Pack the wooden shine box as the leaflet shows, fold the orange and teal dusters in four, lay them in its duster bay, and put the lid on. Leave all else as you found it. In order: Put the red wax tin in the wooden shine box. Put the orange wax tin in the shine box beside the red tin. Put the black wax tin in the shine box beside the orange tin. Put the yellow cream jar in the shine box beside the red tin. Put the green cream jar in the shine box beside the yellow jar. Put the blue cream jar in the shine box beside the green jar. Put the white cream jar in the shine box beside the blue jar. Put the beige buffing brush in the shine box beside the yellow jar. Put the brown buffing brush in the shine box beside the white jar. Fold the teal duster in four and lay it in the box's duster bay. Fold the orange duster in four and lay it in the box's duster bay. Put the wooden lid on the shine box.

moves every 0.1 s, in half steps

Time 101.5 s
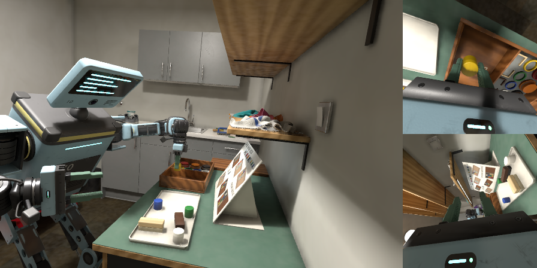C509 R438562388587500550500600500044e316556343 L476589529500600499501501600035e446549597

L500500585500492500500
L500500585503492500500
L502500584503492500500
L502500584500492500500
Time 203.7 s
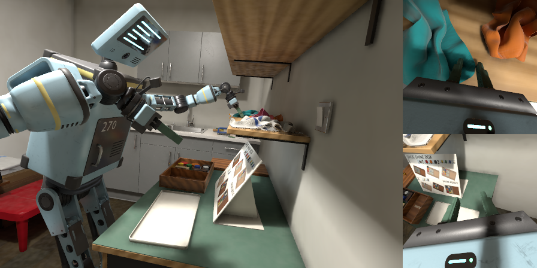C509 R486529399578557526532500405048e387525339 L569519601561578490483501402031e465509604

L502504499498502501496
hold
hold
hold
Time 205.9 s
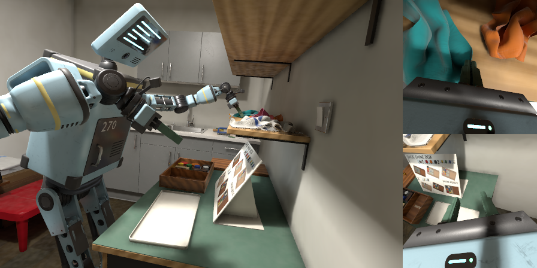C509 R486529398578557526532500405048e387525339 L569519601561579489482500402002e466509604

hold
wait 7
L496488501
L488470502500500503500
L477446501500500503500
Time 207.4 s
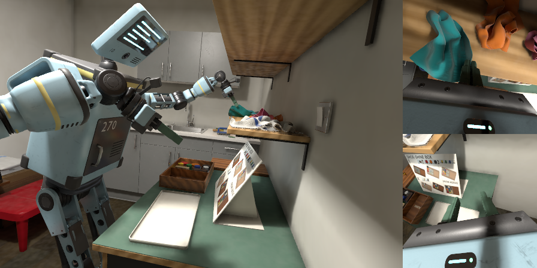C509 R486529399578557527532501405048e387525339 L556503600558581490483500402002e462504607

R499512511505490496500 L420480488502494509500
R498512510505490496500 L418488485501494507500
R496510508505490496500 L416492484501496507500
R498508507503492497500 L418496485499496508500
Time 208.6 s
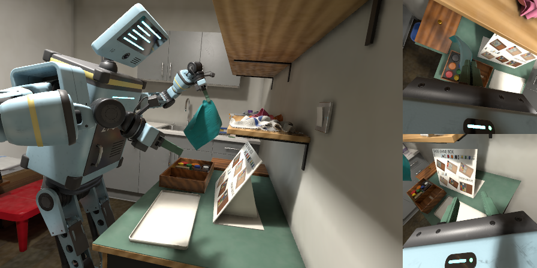C509 R484539406571546553557506418051e379523339 L511501579546588491501490401002e440503621

R497518515508482491500 L478508417482484510500
R497518515506480492500 L480510416482484510500
R496518514508480494500 L480512416481484508500
R496516514508480494500 L479510418482484507500
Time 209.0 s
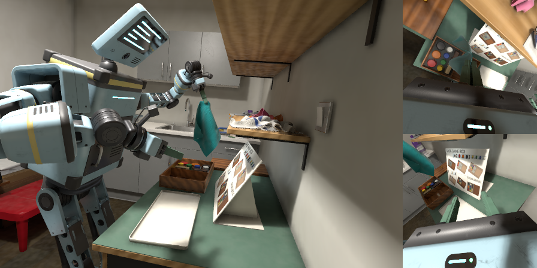C509 R484543410565539565568507427051e379528340 L506503561542589485514477404002e447503618

R494516515508480494503 L479508418484486508500
R494518515508480494500 L480508416482486510500
R496518514506482492500 L480510416482484510500
R496516514506482492500 L481512417484484508500
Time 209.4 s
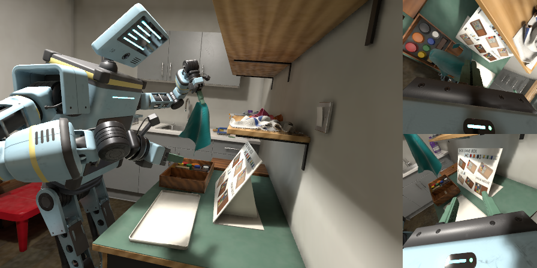C509 R482546413557532576578507438054e380540344 L502505543539590478526467409002e456503612

R494518515508480494500 L482514419484484508500
R494520515508482494500 L482514419486482511500
R494520515508482494503 L483516420490480513500e546484455
R494520515506482495500 L485516419492480512500e543480454
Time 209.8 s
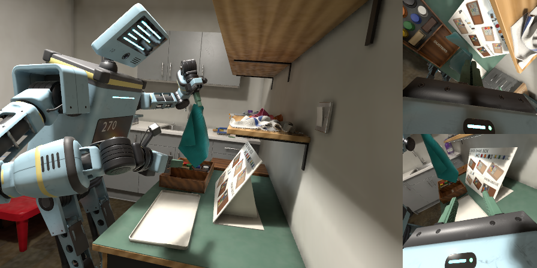C509 R481550416547524585587506450057e382550349 L498508525534591476541462417002e466502603

R494520515506482495500 L485518419490480513500
R494524515506484495500 L485520419490482513500e543490446
R496524517508482494500 L486518421490482513500e535480451
R494522515506482492500 L486518421491480515500e534478446
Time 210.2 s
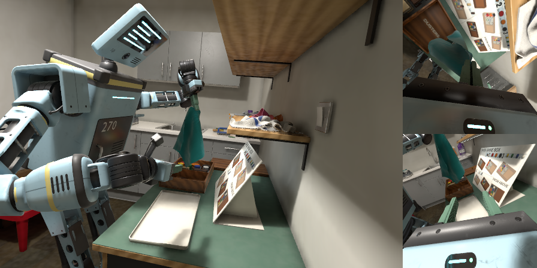C509 R480555420536518592593505463057e385558354 L495512508529592474556462426002e475499592

R493522516506482492503 L486518421491480515500
R493526516506482495500 L485520419490480513500
R494524515506484495500 L486518421490482513500
R496522514506486495500 L488516429492484512500
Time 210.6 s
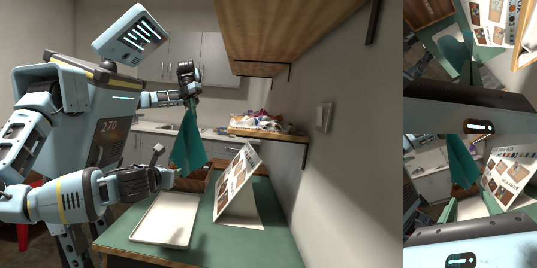C509 R478560423525512596597502475060e389564359 L492516491522593472569464437002e482497578

R495518512505486496500 L489514436493484511500
R496512508503490497500 L492510452494488508500
R497508505503492497500 L494508468497492505500
R498504504 L497504484
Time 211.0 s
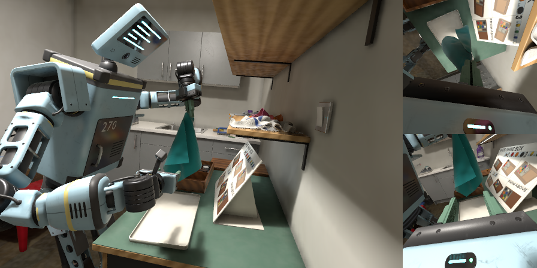C509 R478563425518508598598500482060e392566362 L490518482520594471576466444002e486497569

hold
hold
hold
hold
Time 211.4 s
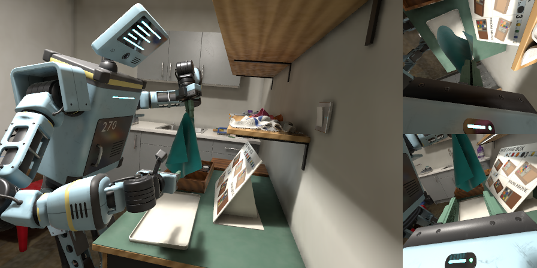C509 R478563425518508598598500482060e392567362 L490518481520593470576466444002e486497569

hold
hold
hold
hold
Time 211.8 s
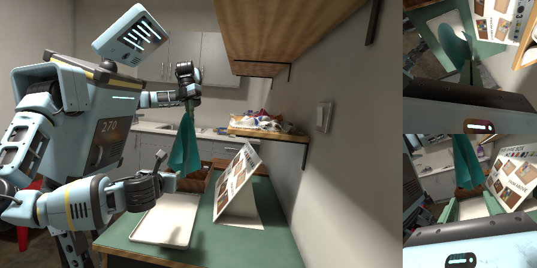C509 R478563425518509598598500482060e392567362 L490518481520593470576466444002e486497569

hold
hold
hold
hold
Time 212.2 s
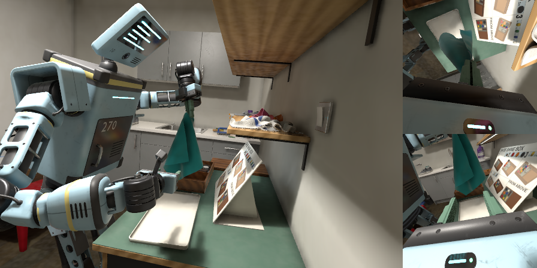C509 R478563425518509598598500482060e392567362 L490518481520593471576466444002e486497569

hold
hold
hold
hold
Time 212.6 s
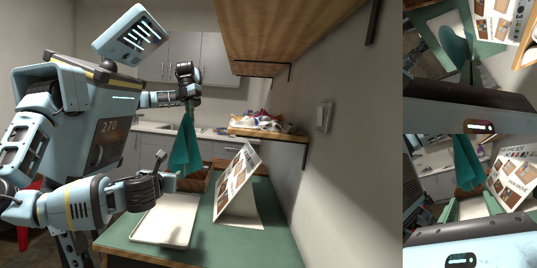C509 R478563425518509598598500482060e392567362 L490518481520593471576466444002e486497569

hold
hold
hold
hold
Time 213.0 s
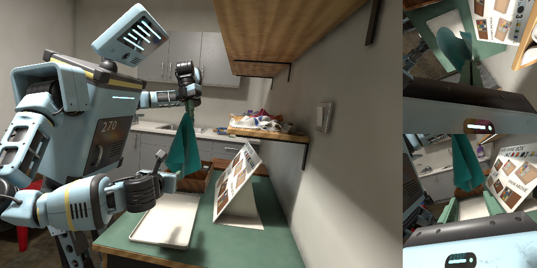C509 R478563425518509598598500482060e392567362 L490518481520593471576466444002e486497569

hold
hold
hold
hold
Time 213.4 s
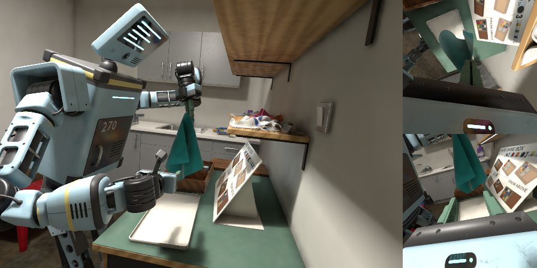C509 R478563425518509598598500482060e392567362 L490518481520593471576466444002e486497569

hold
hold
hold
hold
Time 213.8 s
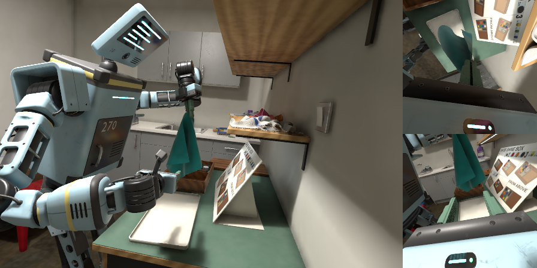C509 R478563425518509598598500482060e392567362 L490518481520593471576466444002e486497569

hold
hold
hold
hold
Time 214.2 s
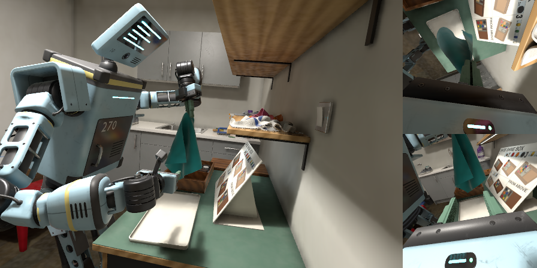C509 R478563425518509598598500482060e392567362 L490518481520593471576466444002e486497569

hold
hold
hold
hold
